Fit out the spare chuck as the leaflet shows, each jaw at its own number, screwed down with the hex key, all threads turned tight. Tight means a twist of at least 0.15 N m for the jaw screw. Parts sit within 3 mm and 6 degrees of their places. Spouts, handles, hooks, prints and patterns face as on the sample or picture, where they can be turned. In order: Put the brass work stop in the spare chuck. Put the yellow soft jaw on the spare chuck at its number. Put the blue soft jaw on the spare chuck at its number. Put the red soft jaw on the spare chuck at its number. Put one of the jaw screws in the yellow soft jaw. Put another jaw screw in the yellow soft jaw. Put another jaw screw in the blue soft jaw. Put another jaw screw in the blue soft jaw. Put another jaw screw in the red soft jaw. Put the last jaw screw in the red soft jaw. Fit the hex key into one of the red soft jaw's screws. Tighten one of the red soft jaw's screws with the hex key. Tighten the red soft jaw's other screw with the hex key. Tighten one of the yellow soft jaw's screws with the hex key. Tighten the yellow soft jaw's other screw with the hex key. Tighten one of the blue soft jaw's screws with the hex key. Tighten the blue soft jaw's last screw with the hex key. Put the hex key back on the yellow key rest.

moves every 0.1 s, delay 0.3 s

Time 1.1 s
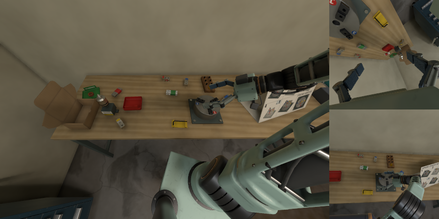C556 R550602338427563526457487411138e558501268

hold
R500496500
R500490500
R500480500
R500469500
R500464499
R499466499
R499472500
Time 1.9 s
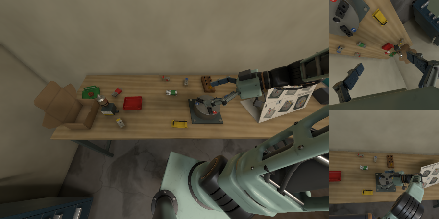C556 R550596338427563526457487411138e556500266

R500483501
R500492501
hold
hold
hold
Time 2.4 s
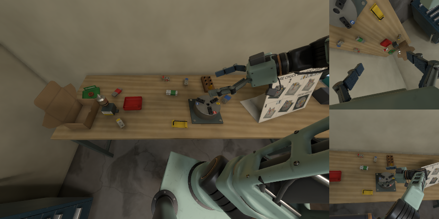C556 R550582338427563526457487411138e550499260

R501500500
hold
hold
hold
R501501500500500499500
R507505502501498496500
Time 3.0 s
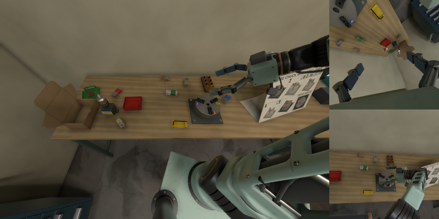C556 R550581338427563526457487411138e550499260

R516510505504496491500
R529516509506493485500
R543520513508489478500
R557522517510486472500
R571520522512482466500
R586516527513477461500e519505512
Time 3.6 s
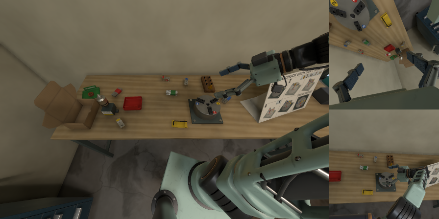C556 R559586341436572525463500407138e551499262

R595508533513474458500e523506511
R594500535511474459500e523507511
R566497530505480468500e520507508
R537497525501488479500e518506504
R520498522500492485500e517506501
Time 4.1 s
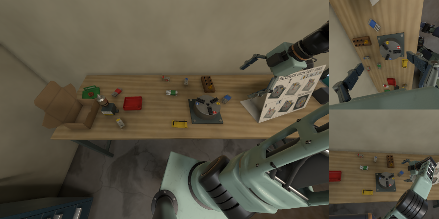C556 R602595356482594528515531406138e561502269

R507501512496494488500e515505500
R498503503492496490500e515505499
R495500499491498490500e514505499
R498495499493499490500e513505498
R501490500495500490500e513505497
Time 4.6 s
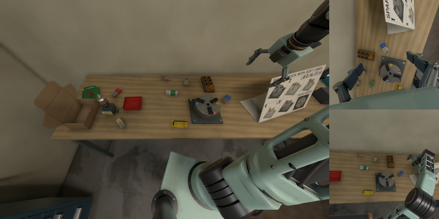C556 R617594366507597525544520412138e572506272

R504486502497501490500e512505497
R507484504499502491500e510504497
R507483505501502491500e510504496
R507484504502502492500e508503496
R505486503502502494500e506502497
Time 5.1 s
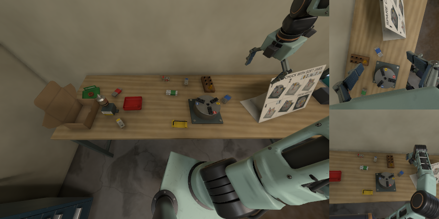C556 R617589367525596516546502411138e579508271

R504489503502502495500e504501498
R503494502e502501499
Re501501500
hold
R500500500
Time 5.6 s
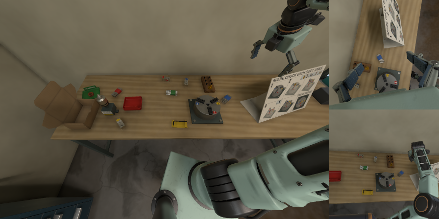C556 R620582369537591517543500410138e583510269

hold
R499500500
R496502503500499500500
R493506508500498500460
R487515515500497500460
R481523521500496500460
R478531525500495500460
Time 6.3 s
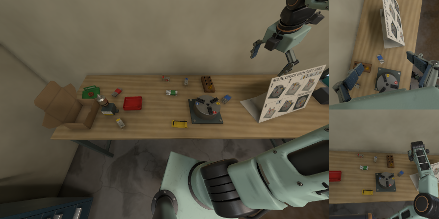C556 R619582370537591518544500410138e583510270

R476536527500494500460e510514524
R475541528500493500460e511517526
R475542527501493500460e508517527
R475541527501494500463e505517528
R475541527501494500500e504519530
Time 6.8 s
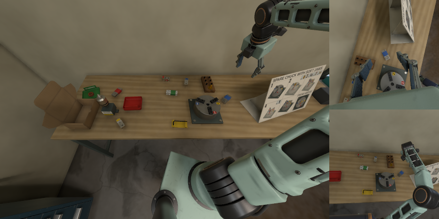C556 R608598382535591520551500414080e586515280

R476541527500493500500e503521530
R477542526500493500500e502523530
R478543525501494500500e500524530
R480542523501494500500e499524527
R485539519501495500500e499522523
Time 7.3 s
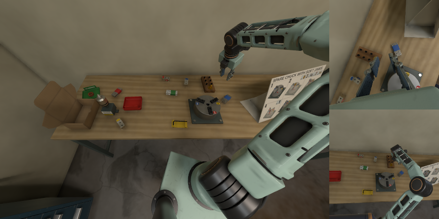C556 R594620396532591524561499421036e589525296

R491533515501496500500e500519518
R496524509e501514512
R499514505e502509506
R501505502501499500500
hold
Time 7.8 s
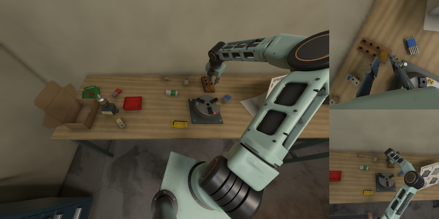C556 R586641406530591527568500427036e589538310

hold
R500500500
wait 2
R501504501
R502509502499500500500
R503516504
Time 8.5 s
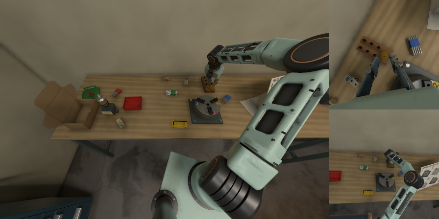C556 R586644407530591529568500427036e589540312

R504520506
R506521506
R506520506
R504513504
R503507502
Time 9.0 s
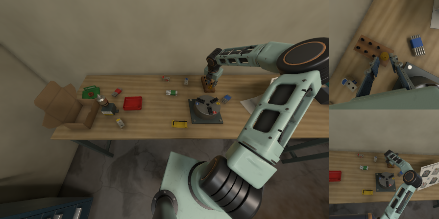C556 R587650409530591528568499427036e589545315

hold
R500501500
R500500500500500500464
hold
hold
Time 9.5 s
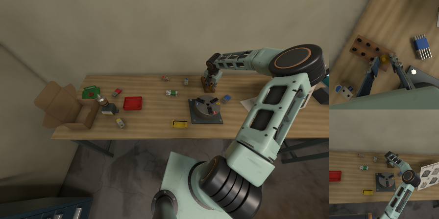C556 R589656411530591528568500427036e590549317

hold
hold
hold
hold
hold
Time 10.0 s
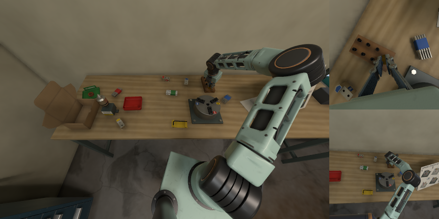C556 R589656411530591528568500427012e590549317

R500498500
R500496500
R500492500
R500490500
R499487500e502496496
R499486500
R500486500
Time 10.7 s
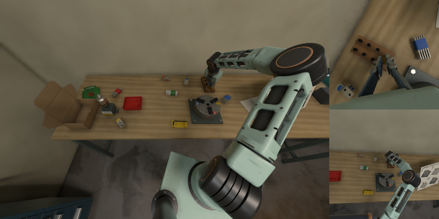C556 R589654410530591528568500427012e590548317

R500485500500499500500
R500478499499497500500
R500467499499495500500
R497457495500493501500e504480481
R495456488500491501500e506477475
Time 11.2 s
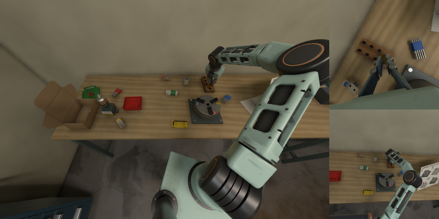C556 R589646410530591528569500428012e590545314

R493460478499490500500e505473469
R489466470499489500500e503471465
R486473462499489501500e502470459
R485479456499490501500e500471456
R485486453500490500500e498473455
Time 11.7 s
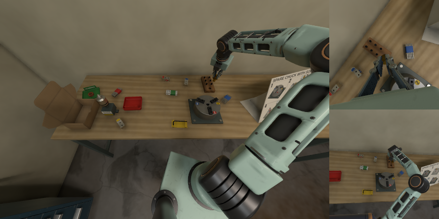C556 R587625404524592532580500440012e592533303

R484491451500490500500e495475454
R483497450499489500500e493478455
R484504452499490500500e493483459
R486514458500491501500
R489522465500491501500
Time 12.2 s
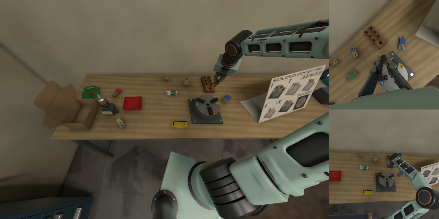C556 R579616379518591537590500457012e591517279

R492526476500493500500
R495525487499496500500
R497519494499498500500e504504506
R499511498e505504505
R501505499e502501503
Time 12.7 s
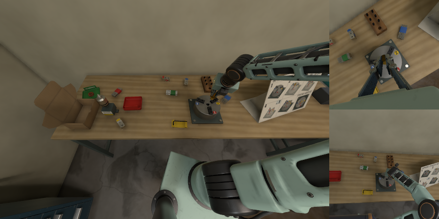C556 R573624361512591540596500471012e587511264

Re500500501
R500500500
hold
hold
hold
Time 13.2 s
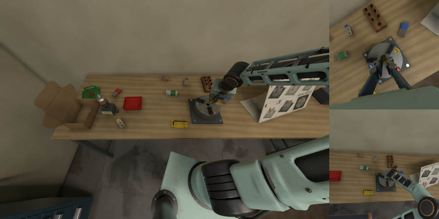C556 R573630359512591539596500472012e588512266

R498502500
R497505500501499500500
R496507500
R496507500501500501500
R498510500
R500513500
R500511500
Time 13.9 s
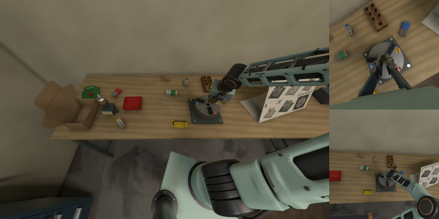C556 R572632360511591540596500473012e587512268

R499508500
R500508499
R499510500
R500511500
R500511500
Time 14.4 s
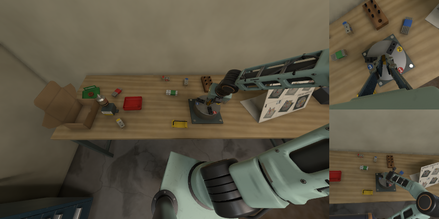C556 R571637360511591541596501473012e588513272

R500507500
R500503500
hold
R500500500
hold
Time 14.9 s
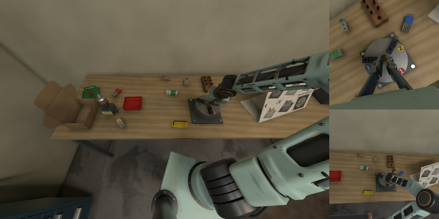C556 R571643360511591541596501473012e590516276

hold
R500500500500500499516
hold
R500500500500500500500
hold
R499499500
R499496500
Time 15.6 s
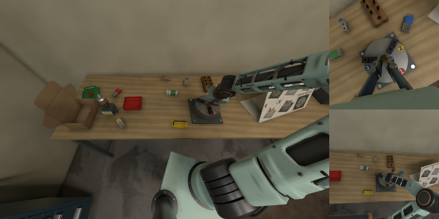C556 R571643360511591541596500473019e590516276

R499490500
R496481499500499500500
R491474498499498499516e489488483
R480472496497496499500
R469474495496494498500
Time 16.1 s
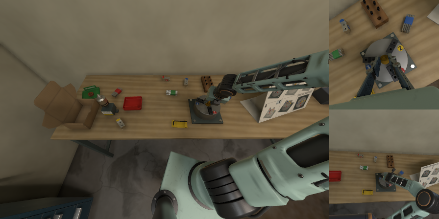C556 R571641360511591541596501473028e588514275

R457481493495492498500
R449489491494490498500e490497508
R446494491494490498500e490499516
R445498491495490498500e489500521
R445500491495490498500e488502525
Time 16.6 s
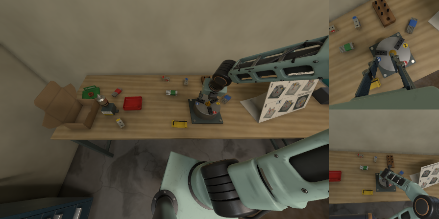C556 R558628357510592537598497482044e581509269

R445502491494490499500
R444503490494490499500
R446504491495491499500
R445504490495490499500e483510535
R444504490495490500500e483514537
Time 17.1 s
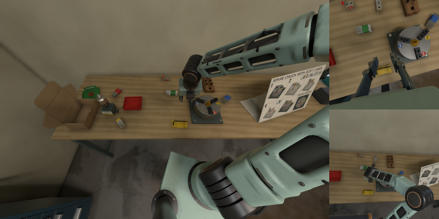C556 R528626351508595529600491501044e574509280

R445504490495490500500
R446504490495490500500
R445505491495490500500
R445505491495490500500e471520533
R444505490495489500500e469522532
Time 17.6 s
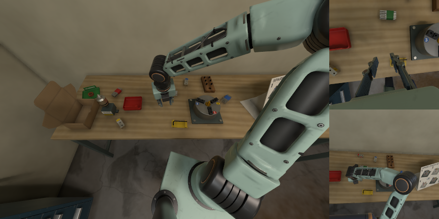C556 R499628345506598521597490520044e562514298

R445506490495489500500e466522528
R445507490496490501500e464523524
R447508490496490501500
R447510490496490501500
R447513491496490501500
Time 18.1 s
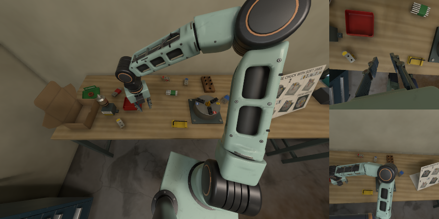C556 R469631340504599512591491540044e544525316

R449517491496490502500e461530514
R455521492496490502500e465532512
R465524494497492502500e471528509
R475525496498494501500
R486520498499496501500
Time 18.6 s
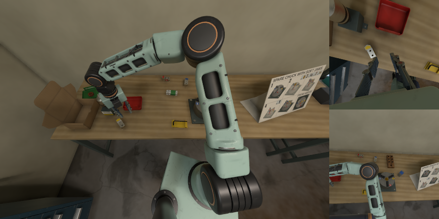C556 R441638334502600504582496557044e522539325

R495513499
R500506500
R500502500500500501500
hold
hold
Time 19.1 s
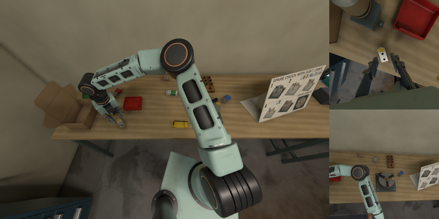C556 R429649332501600500576499564044e511550327

hold
R500502499500499500500
R500506497
R500512495500499501500
R499516495500499501500
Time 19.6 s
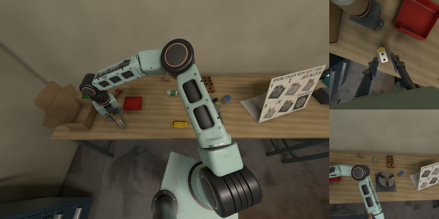C556 R429649332500600500576500565044e512550328

R499519497
R500520499e497512504
R500518500
R500515500
R500510500
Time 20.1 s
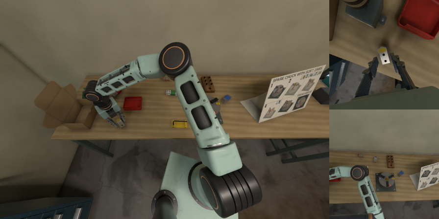C556 R428657330500600500575500566044e510553328

R500506500
hold
R500500500
R500499500500500500460
R500500500500500500460
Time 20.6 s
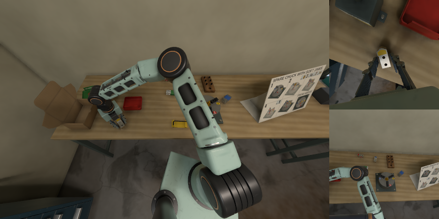C556 R428663329500600500575500566044e509557329

R500500500500500500460
R500500500500500500467
R500500500
hold
hold
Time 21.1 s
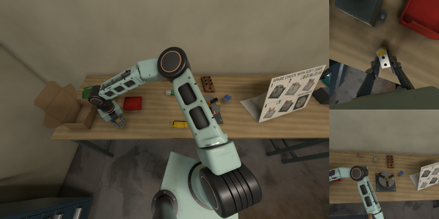C556 R428663329500600500575500566030e509557329

hold
R500495500
R501489500500499500500
R506478501500496500500
R512469503500494500500e517484499
R521461505500492500500e527480500
R530460507500489500500
R538465509500488499500
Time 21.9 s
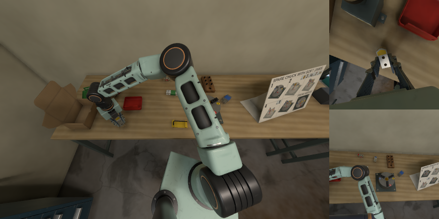C556 R430657330500600500573500569030e511554329

R544470510499488499500
R548474511499488499500e548484496
R550478511500487499500e549488495
R551481512500487499500e549489493
R551483512500488499500e547491491
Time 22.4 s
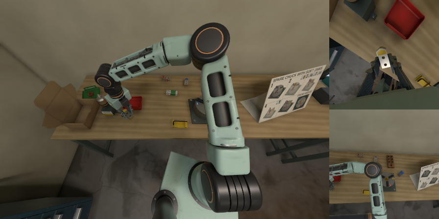C556 R449638335499600500557500582030e531542328

R551486512499488499500
R553487513499487499500
R553487513500487500500
R552488512500488500500e545501483
R552489512500488499500e543505483
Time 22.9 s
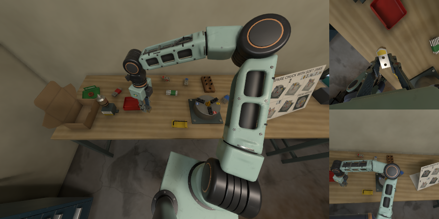C556 R476629341499600500536500593030e557536324

R553490512500488499500e541506481
R553490512500488499500e539507480
R552490512499488499500
R552490512499488499500
R552490512500488500500e532510478
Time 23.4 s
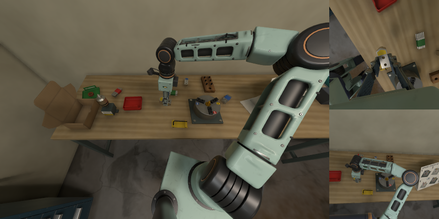C556 R505623349499600500513500599030e582537314

R553491512500487500500e530512478
R553492513500487499500e527512479
R552493512500488499500e523512481
R553494513500488499500e522513481
R554497512500487500500
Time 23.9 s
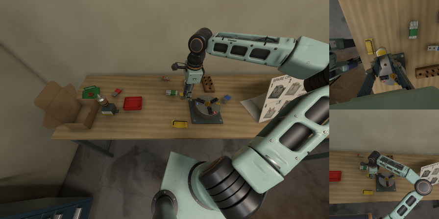C556 R533619356499600500490500599030e601542302

R553500512500487500500
R552505512500487499500
R549511512501488499500e514518491
R544520511500488499500e514523494
R536527508500489500500
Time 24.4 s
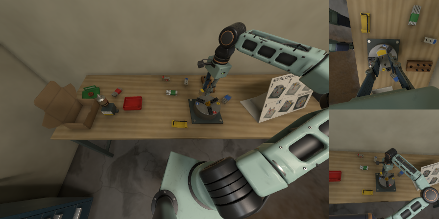C556 R562617363498600500467500594030e613550292

R524530506500492499500
R513528503501494499500
R505521501
R501512500500499500500
R499505500e501506502
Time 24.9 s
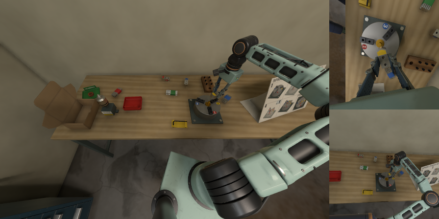C556 R581631368500600500450500586030e619560288

hold
hold
hold
hold
R501500499
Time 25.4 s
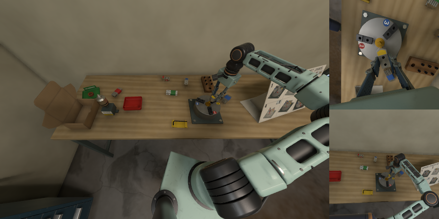C556 R582636368500600500448500585030e621564289

R501501499
R501502498
R501502498
R501503499
R500503500
R500504500
R500503500
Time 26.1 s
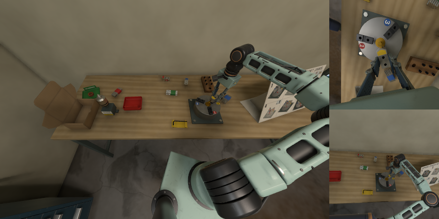C556 R582637367500600500448500585030e621564288

R500502500
R500501500
hold
hold
R500501500501500500512
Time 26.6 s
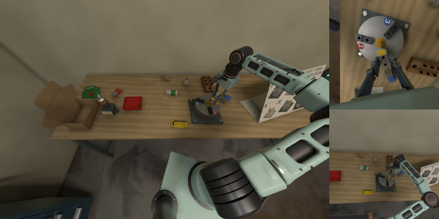C556 R582640367499600500448500585030e621565288

hold
hold
hold
R500498499
R500495499
